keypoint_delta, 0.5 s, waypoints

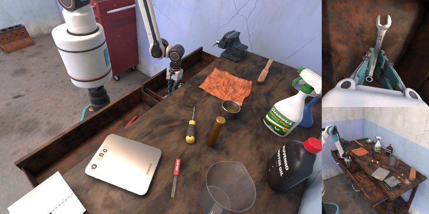R 99 700 830, 0 100 0, -75 0 66, 17. Camera 725, 2 72 69, 100 -3 0

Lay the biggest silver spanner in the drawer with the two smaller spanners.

R499502500519500483481500517
